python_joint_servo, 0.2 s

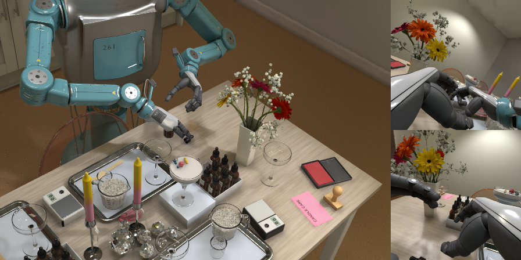R joints 89 27 -98 104 22 -38 109, 546 62 858, 3 61 -79, 96 19 19, 34, tips 15 13 124, 16 80 125, 6 44 75. L joints 22 46 -43 139 -17 -44 130, 475 79 927, 43 -86 -28, -90 -41 -13, 70, tips 15 -4 125, 21 -89 125, 4 -89 125. Torso joints 215. Camera 1614 -578 1987, -63 41 -67, 47 88 9
right.servo_j([1.548, 0.470, -1.718, 1.824, 0.385, -0.665, 1.894])
right.gripper.move(0.034)
right.move_thumb(0.015, 0.013, 0.124)
right.move_index(0.016, 0.080, 0.125)
right.move_middle(0.006, 0.044, 0.075)
left.servo_j([0.386, 0.794, -0.753, 2.423, -0.302, -0.767, 2.263])
left.gripper.move(0.070)
left.move_thumb(0.015, -0.004, 0.125)
left.move_index(0.021, -0.089, 0.125)
left.move_middle(0.004, -0.089, 0.125)
torso.move(0.215)

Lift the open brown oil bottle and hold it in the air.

right.servo_j([1.603, 0.406, -1.781, 1.772, 0.501, -0.670, 1.858])
left.servo_j([0.177, 0.815, -0.687, 2.382, -0.459, -0.639, 2.377])
left.move_thumb(0.015, -0.004, 0.124)
left.move_index(0.021, -0.089, 0.126)
left.move_middle(0.004, -0.090, 0.125)
